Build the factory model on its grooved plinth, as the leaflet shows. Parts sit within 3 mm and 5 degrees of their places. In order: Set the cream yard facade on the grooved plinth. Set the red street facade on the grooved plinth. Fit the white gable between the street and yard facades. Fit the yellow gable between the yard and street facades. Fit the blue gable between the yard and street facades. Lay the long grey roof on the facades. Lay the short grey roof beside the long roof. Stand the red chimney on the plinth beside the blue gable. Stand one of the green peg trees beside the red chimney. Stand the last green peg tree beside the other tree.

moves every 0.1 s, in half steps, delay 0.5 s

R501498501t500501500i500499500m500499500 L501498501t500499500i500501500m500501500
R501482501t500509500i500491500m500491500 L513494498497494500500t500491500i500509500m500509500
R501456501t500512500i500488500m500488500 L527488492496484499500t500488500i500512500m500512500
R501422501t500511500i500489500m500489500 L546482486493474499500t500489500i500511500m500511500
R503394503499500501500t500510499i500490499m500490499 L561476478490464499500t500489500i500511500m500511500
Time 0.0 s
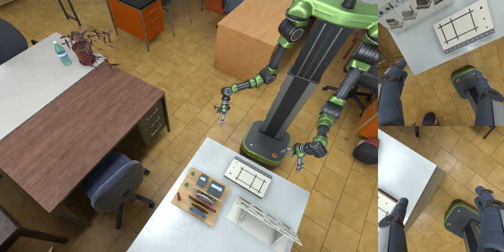C557 R564863505484598486494513599126t500425646i512574647m488574647e652798560 L667830397489599487455507589126t500575645i512426647m488426647e728780461

R503374503496502502500t500511500i500489500m500489500 L573470472489458498500t500489500i500511500m500511500
R503366503496502502500t500511500i500489500m500489500 L577470470487454496500t500489500i500511500m500511500
R500364503493504502500t500512500i500488500m500488500 L577468470487452496500t500489500i500511500m500511500
R499366501492504503500t500511500i500489500m500489500 L577468470487452496500t500489500i500511500m500511500
R497366503489504503500t500511500i500489500m500489500 L577468470487454496500t500489500i500511500m500511500
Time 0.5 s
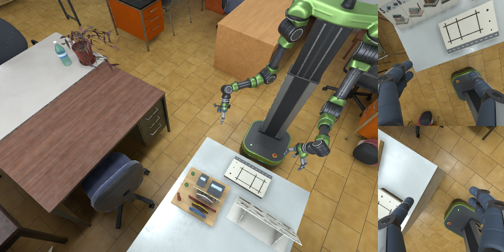C557 R563855505484598486494513599106t500438646i512561647m488561647e652798560 L671829395491598483446510584107t500563646i512439647m488439647e730782463

R499366504487504505500t500504500i500497500m500497500 L577468470487454496500t500489500i500511500m500511500
R499364504486504503500t500516498i500488499m500488499 L575470472486454498500t500489500i500512500m500512500
R499364504485506505500t500504500i500497500m500497500 L575468472486454498500t500488500i500512500m500512500
R497364506483506506500t500515497i500488498m500488498 L577470470487452496500t500488500i500512500m500512500
R497366506480508506500t500495500i500502500m500502500 L577468470487452496500t500487500i500513500m500513500
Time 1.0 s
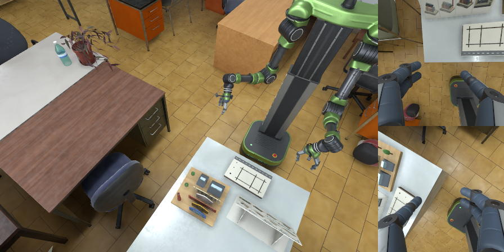C557 R563828505482597482495517598072t500455646i512544647m488544647e652798560 L687822388501596473422518560073t500546646i512455647m488455647e737786467

R496366504480508506500 L577470470487452496500
R496366504480508506500 L575470469487454496500t500490497i500508498m500508498
R496366504480506506500 L575470469487454496500t500495500i500504500m500504500
R497366506480506506500 L575468469487454496500t500492497i500506498m500506498
R496366507480508506500i500501500m500501500 L577468470486454495500t500485494i500513496m500513496
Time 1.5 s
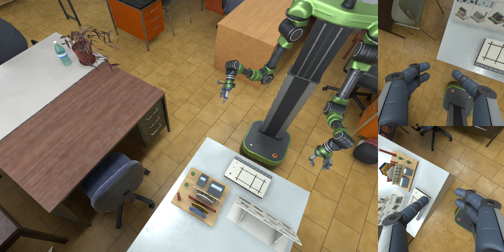C557 R562799505477593472498528596046t500469644i512533646m488533646e646797559 L703816382513593467407524529039t500528646i512472647m488472647e742789470

R497366506480508506500 L575468469484454496500t500497499i500503499m500503499
R497366506480508506500 L575468469486452498500t500494499i500505499m500505499
R496366504480508506500 L575468469486452498500t500509504i500494503m500494503
R496364504480508506500 L575468469487452496500
R496366504480506506500 L578470469487454496500
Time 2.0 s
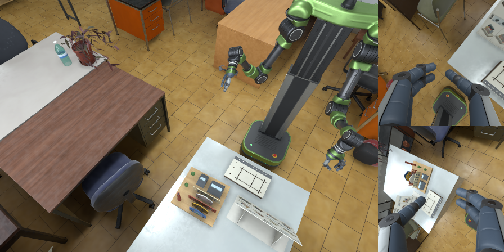C557 R561771506471587461502541591059t500461645i512537646m488537646e635794557 L719810375527590465404527494015t500515644i512484646m488484646e745790470

R497366506480506506500 L577468467487454496500
R497368506482508508500 L577468467487454496500
R499382504482508508500 L577468467486454495500
R499404504486506506500 L577468467486454495500
R502434504490504505500 L578470469487452496500
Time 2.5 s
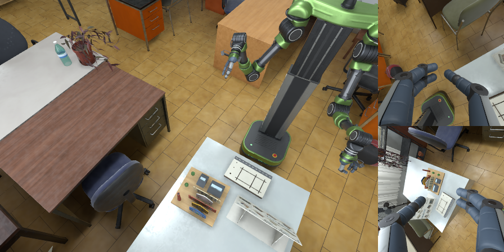C557 R559743506465580451505554584059t500461645i512538646m488538646e618787555 L735803368541586469413527460015t500516645i512484646m488484646e747789468

L578468469487452496500
L577470467487454496500
L577468467487454496500
L577468467487454496500
L577468467484454496500
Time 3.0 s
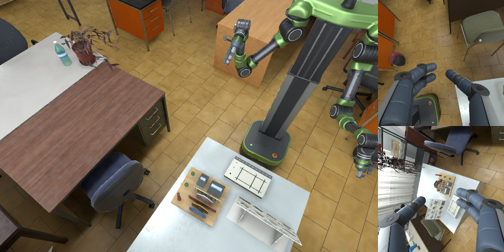C557 R558719507459572444506564577059t500461645i512538646m488538646e600775555 L751797361552582477432524431017t500518645i512483647m488483647e749786463

R501498501 L578470469486454495500
L577470467487454496500
L570472472489458498500
L557476477489466498500
L539484484491478497500
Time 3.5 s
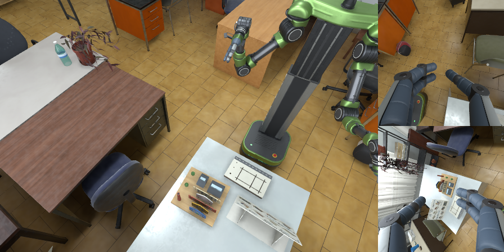C557 R558716507458571443506565576059t500461645i512538646m488538646e598772555 L769790354561579490463517409017t500518645i512483647m488483647e751780453

hold
L508494500499496499500
hold
hold
hold
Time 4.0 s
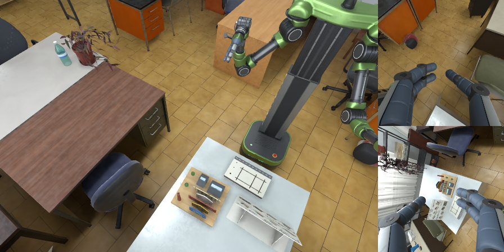C557 R558716506458571443506565576059t500461645i512538646m488538646e598772554 L781785348563577501489510401017t500518645i512483647m488483647e754774445

hold
hold
R504498504
L503498506
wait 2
R503498503
hold
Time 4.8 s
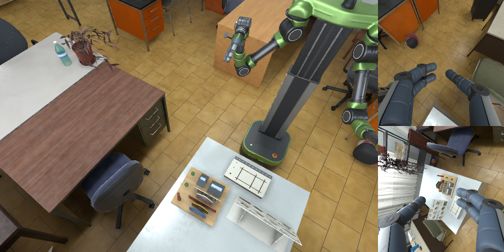C557 R558716506458571443506565576059t500461645i512538646m488538646e598772554 L783784347564577502492509401017t500518645i512483647m488483647e754773444

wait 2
B502497499
B504492498
L499498501 B507487497
B511483495
B514478493
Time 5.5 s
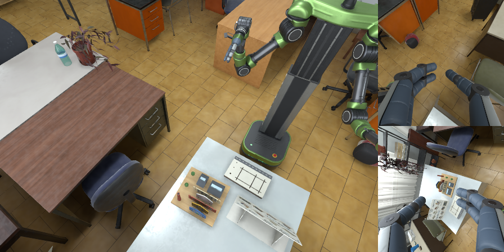C557 R558716507458571443506565576059t500461645i512538646m488538646e597772555 L783784348564577502492509401017t500518645i512483647m488483647e754773444

B516472492
B518468491
B521464490
B523460489
B525456488
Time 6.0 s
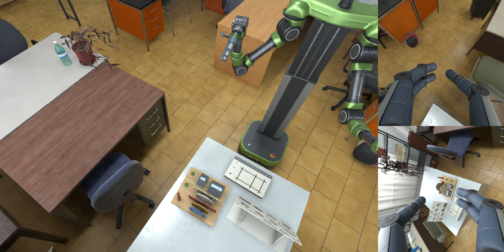C557 R550715509457571444507565576059t500461645i512538646m488538646e589772556 L771784347564577501491509401017t500518645i512483647m488483647e743773443

B527453486
B529449485
B531446485
B532444485
B533442483
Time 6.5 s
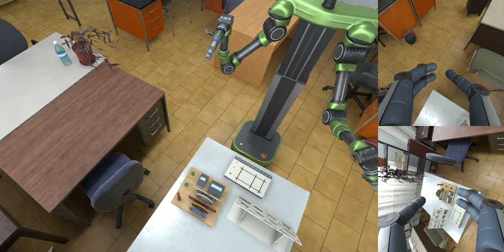C557 R527715515455571445510565576059t500461645i512538646m488538646e571772560 L743784345564577499487509401017t500518645i512483647m488483647e722773443

B534440483
B536439483
B536438482
B536437482
B536436482
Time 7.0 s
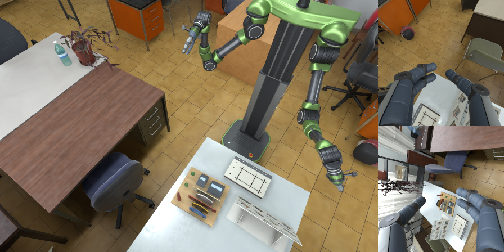C557 R491716526452571448514565575059t500461645i512538646m488538646e539772569 L697784344564577495482509402017t500518645i512483647m488483647e683773443

B536436482
B536437482
B535439483
B534440483
B533441483
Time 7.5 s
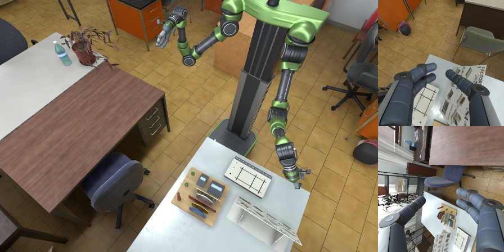C557 R446716544448571452520565574059t500461645i512538646m488538646e493772585 L638784348563577491474509404017t500518645i512483647m488483647e627773448

B533444484
B531447485
B529449485
B527452486
B526456488
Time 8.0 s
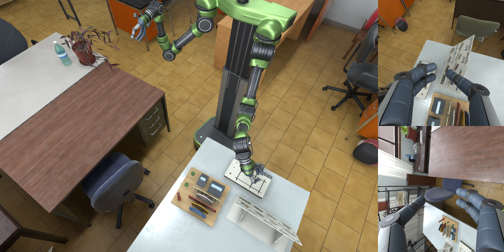C557 R407716564445571455525565572059t500461645i512538646m488538646e457772601 L585784354562577486468509406017t500518645i512483647m488483647e582773455

R507496501 B523460489
B521464490
B519468491
B516473492
B513477493
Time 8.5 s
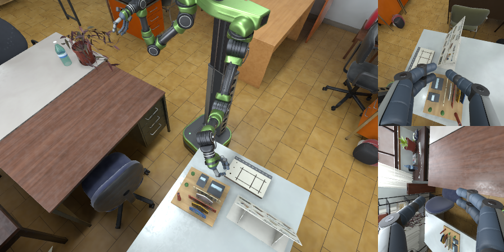C557 R379716580443571458528565571059t500461645i512538646m488538646e433772613 L547784362562577483463509407017t500518645i512483647m488483647e551773461

B510482495
B508487496
B505492498
hold
hold
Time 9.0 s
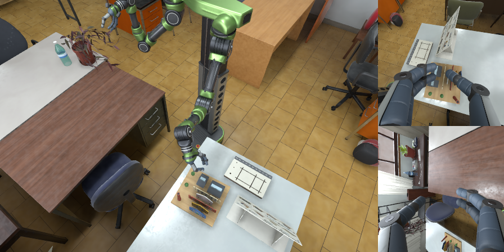C557 R358716593442571460531565570059t500461645i512538646m488538646e411772625 L517784368561577481460509409017t500518645i512483647m488483647e523773469

hold
hold
hold
hold
hold
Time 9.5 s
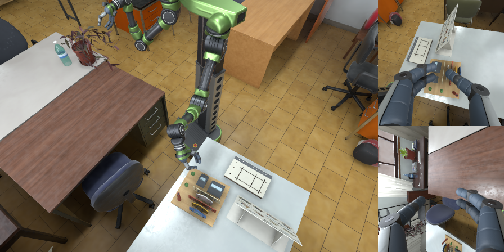C557 R354716595441571461532565569059t500461645i512538646m488538646e407772627 L512784370561577480459509409017t500518645i512483647m488483647e518773470

R503502503 L501502501
R504508501e500510497 L504508501e499508499
R504516501e500518497 L504518501e499516499
R504524501e497528497 L504526501e499526499
R501532501e497534497 L501534501e499534499
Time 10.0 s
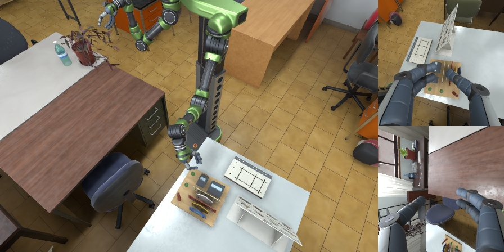C557 R354716595441571461532565569059t500461645i512538646m488538646e407772627 L512784370561577480459509409017t500518645i512483647m488483647e518773470

R501542501e497542497 L501540501e499542499
R501550501e500550497 L501548501e499548499
R503556503e504558496 L501556501e500552500
R504564501e510564495 L503564503e500554503
R504562501e510562495 L503564503e499554501
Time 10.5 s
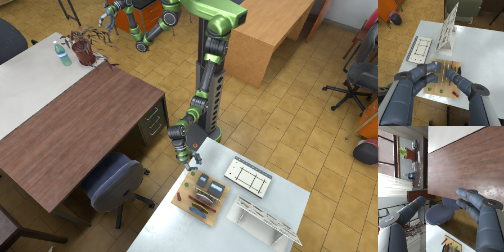C557 R355719595441571461531565569059t500461645i512538646m488538646e408776627 L512788370561577480459509409017t500518645i512483647m488483647e518777470

R504556501e504558496 L504558501e500552500
R503550503e500552497 L503550500e499550499
R501550501e500552497 L501550501e499550499
R501548501e497550497 L501548501e497548497
R501550501e498552496 L501550501e499550499
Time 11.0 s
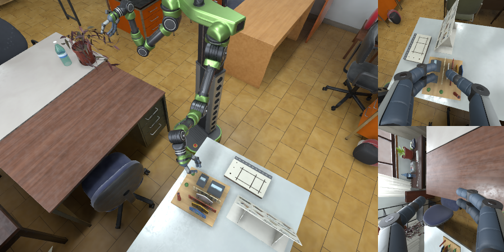C557 R355732595441571461531565569059t500461645i512538646m488538646e409788627 L512800370561577481459509409017t500518645i512483647m488483647e518788470

R503548503e497550497 L501548501e497550497
R503552503e500554497 L501550501e499550499
R503550503e500552497 L501550501e499550499
R503550503e500552497 L501550501e499550499
R503548500e497550497 L503550500e499550499
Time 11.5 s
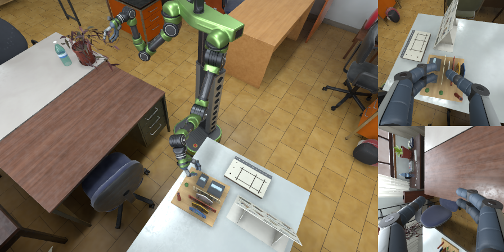C557 R355742595441571461531565569059t500461645i512538646m488538646e409797627 L512810370561577481459509409017t500518645i512483647m488483647e518797470

R503552500e500554497 L504552501e499552499
R503552500e500554497 L504552501e499552499
R503552503e500554497 L501552501e499552499
R503550503e499552499 L501550501e499550499
R503550503e499552499 L501550501e499550499
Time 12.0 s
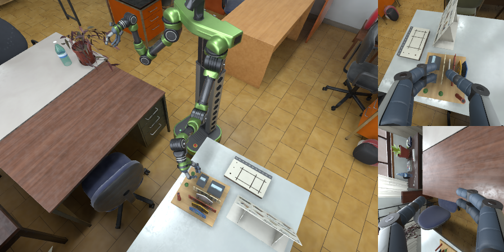C557 R355752595441571461531565569059t500461645i512538646m488538646e409808627 L512821370561577480459509409017t500518645i512483647m488483647e518807470

R501550501e498552496 L501550501e499550499
R501554501e501554496 L501552501e499552499
R501552501e500554497 L501552501e499552499
R503552500e500554497 L501552501e499552499
R503552500e500554497 L501554501e499552499
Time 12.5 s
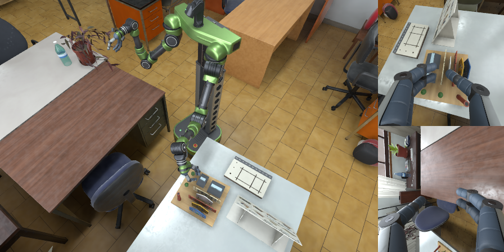C557 R355765595441571461531565569059t500461645i512538646m488538646e409821627 L512833370561577480459509409017t500518645i512483647m488483647e518821470

R503552503e500554497 L501552501e499552499
R503552503e500554497 L501552501e499552499
R503550503e499552499 L501550501e499552499
R501550501e497552497 L501550501e499552499
R501552501e497552497 L503550500e499552499
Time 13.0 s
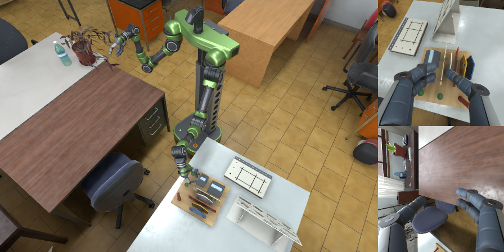C557 R355776595441571461531565569059t500461645i512538646m488538646e409832627 L512845370561577480459509409017t500518645i512483647m488483647e518832470

R501554501e500556497 L503554500e499554499
R503556500e501556496 L504556501e500554500
R503552500e500554497 L503554503e499554499
R503552500e500554497 L501554501e499552499
R503550503e499552499 L501550501e499552499
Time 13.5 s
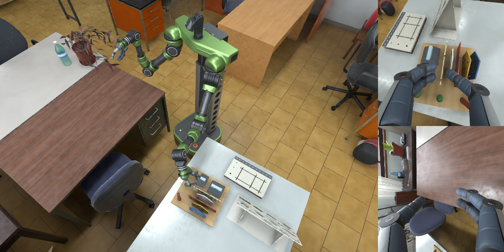C557 R355786595441571461531565569059t500461645i512538646m488538646e409841627 L512854370561577480459509409017t500518645i512483647m488483647e518841470

R503552503e500554497 L501552501e499552499
R503552503e500554497 L501552501e499552499
R501552501e499552499 L501550501e499552499
R501546501e494550497 L501546501e497550497
R501540501e489544500 L501540501e497548494
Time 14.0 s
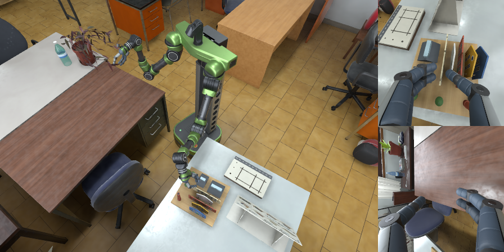C557 R355797595441571461531565569059t500461645i512538646m488538646e409853626 L512866370561577481459509409017t500518645i512483647m488483647e518852470

R501532501e490534499 L501532501e498538496
R501524501e494526497 L501524501e497528497
hold
hold
hold
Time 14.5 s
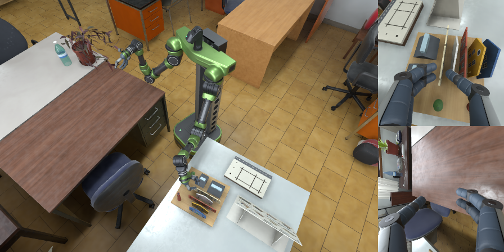C557 R355808595441571461531565569059t500461645i512538646m488538646e409864627 L512877370561577480459509409017t500518645i512483647m488483647e518863470

hold
L499514504
L493528507500502500500
L493536507
L495536506
L500524503
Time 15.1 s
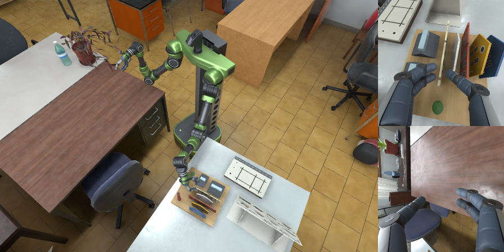C557 R355812595441571461531565569059t500461645i512538646m488538646e407868627 L512880370561577480459509409017t500518645i512483647m488483647e518869470

hold
L501504501
hold
hold
L506512500501500501500
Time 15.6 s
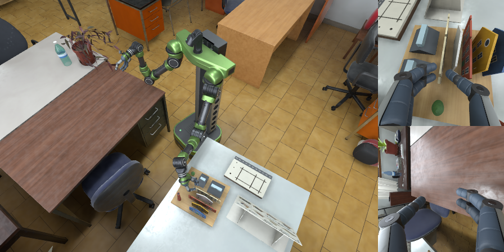C557 R355812595441571461531565569059t500461645i512538646m488538646e407869627 L511886371561577480458509410017t500518645i512483647m488483647e518871472

L513526498
L518536498
L518540498
L515536498
L511532500
L507522501
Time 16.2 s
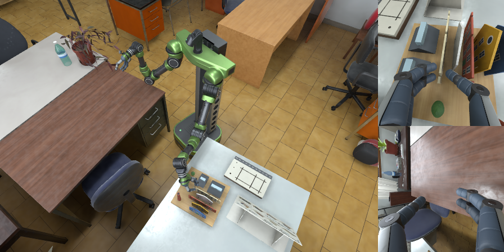C557 R354812595441571461531565569059t500461645i512538646m488538646e407869627 L512889371561577480458510410017t500518645i512483647m488483647e518872472

hold
hold
hold
hold
Lt500496500i500505500m500505500
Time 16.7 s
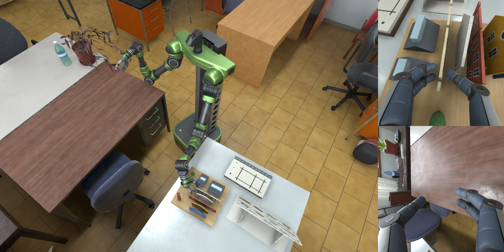C557 R355812595441571461531565569059t500461645i512538646m488538646e407869627 L514896370560577481458510410017t500518645i512483647m488483647e520873474

hold
Lt500496500i500506500m500506500
Lt500496501i500506500m500506500
Lt500496501i500506500m500506500
Lt500495500i500506500m500506500
Lt500498499i500503499m500503499
Lt500488494i500509496m500509496
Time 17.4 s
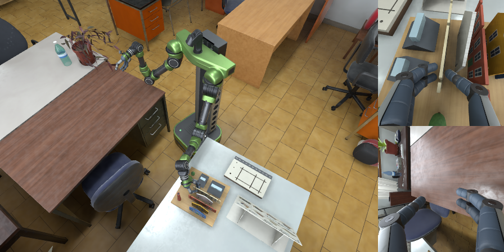C557 R355812595441571461531565569059t500461645i512538646m488538646e407869627 L514897370560577481458510410012t500515645i512486647m488486647e520874474

Lt500477487i500517491m500517491
Lt500470481i500523487m500523487
L503490500
L503474500i500523487m500523487
L500448500
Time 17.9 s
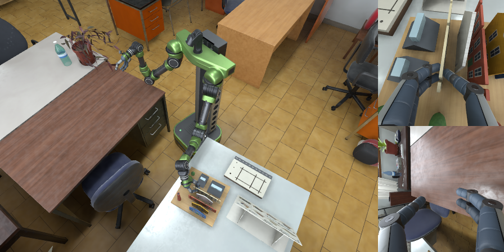C557 R355812595441571461531565569059t500461645i512538646m488538646e407869627 L514897370560577480458510410002t500511646i512492648m488492647e520874474

L500424500
L506402503
L514384505
L532378510497502500500
L553384519494502500500
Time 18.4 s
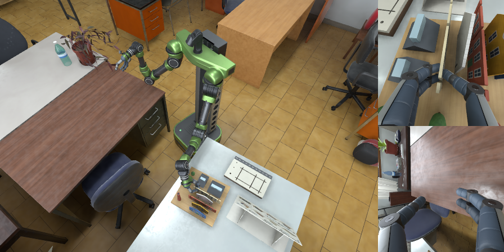C557 R355812595441571461531565569059t500461645i512538646m488538646e407869627 L515895370560577481458510410000t500509644i512493646m488493646e520873474

L577406528490502502500
L603438536487502502500
L618472541485504502500
L626498544483504503500
L628518545483504503500t500473483
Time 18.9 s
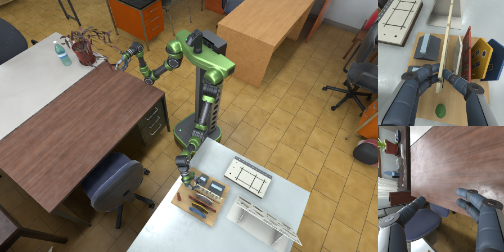C557 R354812595441571461531565569059t500461645i512538646m488538646e407869627 L516876371560577480458509410000t500509644i512493646m488494646e519869469

L626528546483504503500
R501500501 L625534545485504502500
L625536545483504503500
L625536545483504503500
L625536545482502502500
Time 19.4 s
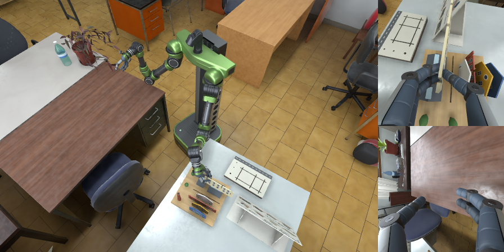C557 R355812595441571461531565569059t500461645i512538646m488538646e407869627 L539864378557576470455499411000t500509644i512493646m488494646e532878477

L625538545483502501500
L622542545485504502500
L619550542485504502500
L612558541485504502500
L595564536486502503500
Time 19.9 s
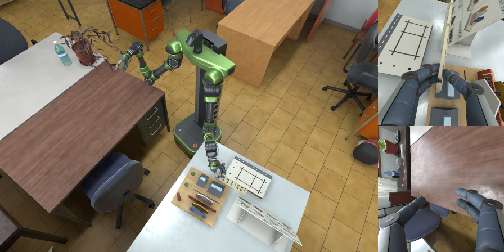C557 R355812595441571461531565569059t500461645i512538646m488538646e407869627 L562870386554574460453488413000t500509644i512493646m488494646e542886490

L569562526490502502500t500473484i500524486
L540550516494500500500
L519530506
L507514504
hold
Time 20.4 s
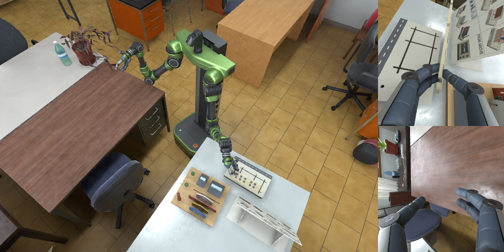C557 R355812595441571461531565569059t500461645i512538646m488538646e407869627 L587880395552570450450477416000t500509644i512493646m488494646e549892507

hold
hold
L501504501498500496500
L500508500497498492500
L499512501495498490500
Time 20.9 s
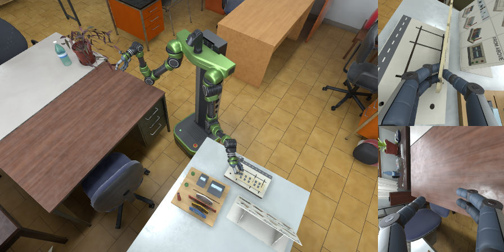C557 R355812595441571461531565569059t500461645i512538646m488538646e407869627 L596889398551568447450473418000t500509644i512493646m488494646e549894514

L499512501496498493500
L500510503497500494500
L502506504496500496500
L502504507
L503502508497500497500
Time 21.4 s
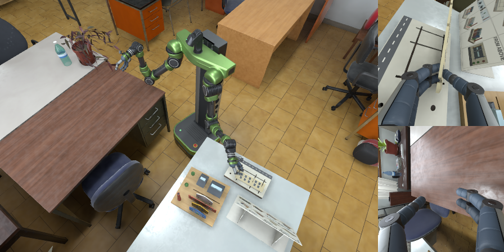C557 R355812595441571461531565569059t500461645i512538646m488538646e407869627 L596891398554565447450474417000t500509644i512493646m488494646e548894516

L504500507500500497500
L503498503504500496500
L497496494515498490500
L490496488526496481500
L482496481533492473500
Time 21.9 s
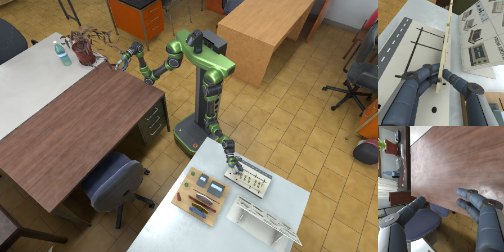C557 R355812595441571461531565569059t500461645i512538646m488538646e407869627 L596892399556563445449474418000t500509644i512493646m488494646e547894518

L481496479534492472500
L487496485525492479500t500474485m500523487
hold
hold
hold
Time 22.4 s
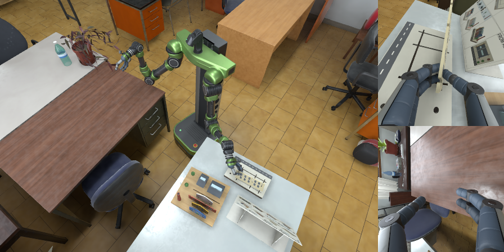C557 R355812595441571461531565569059t500461645i512538646m488538646e407869627 L595892398563563454449489415000t500509644i512493646m488494646e548894514

hold
hold
L503496500503500503500
L504494498506500505500
L507490496507500507500
